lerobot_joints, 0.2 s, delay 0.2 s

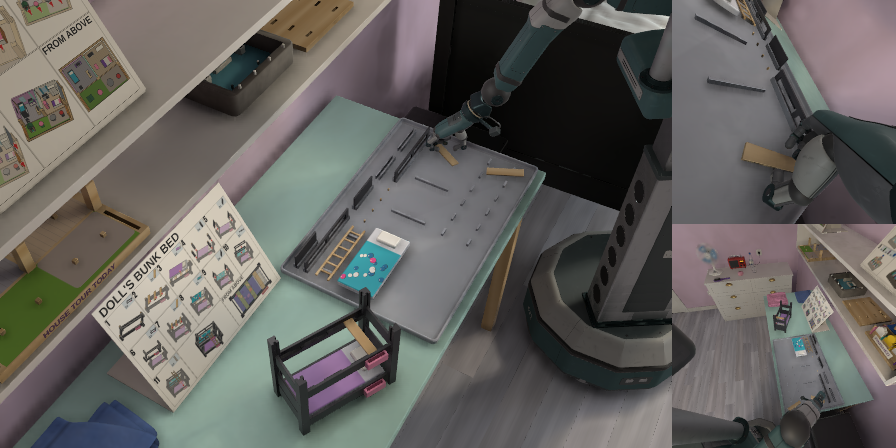R joints -84 74 84 -15 -8, 112 615 15, 8 0 -100, -1 100 0, 23, tips 17 20 106, 17 72 107, 6 43 74. Torso joints 757. Base. Camera -1461 992 1508, 66 -3 -75, -5 -100 -1
{"j1.pos": -84.2, "j2.pos": 73.9, "j3.pos": 84.0, "j4.pos": -15.2, "j5.pos": -7.9, "grip.pos": 24, "thumb_x.pos": 16.6, "thumb_y.pos": 19.8, "thumb_z.pos": 106.1, "index_x.pos": 16.6, "index_y.pos": 71.9, "index_z.pos": 107.5, "middle_x.pos": 6.1, "middle_y.pos": 43.4, "middle_z.pos": 73.9, "t1.pos": 757.1, "forward.pos": 0.0, "left.pos": 0.0, "turn_left.pos": 0.0}

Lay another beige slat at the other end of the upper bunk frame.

{"j1.pos": -84.3, "j2.pos": 76.2, "j3.pos": 82.2, "j4.pos": -15.7, "j5.pos": -7.8, "grip.pos": 23, "thumb_x.pos": 16.6, "thumb_y.pos": 20.5, "thumb_z.pos": 106.2, "index_x.pos": 16.4, "index_y.pos": 72.2, "index_z.pos": 107.5, "middle_x.pos": 6.1, "middle_y.pos": 43.3, "middle_z.pos": 73.8, "t1.pos": 757.1, "forward.pos": -0.1, "left.pos": 0.0, "turn_left.pos": 0.0}
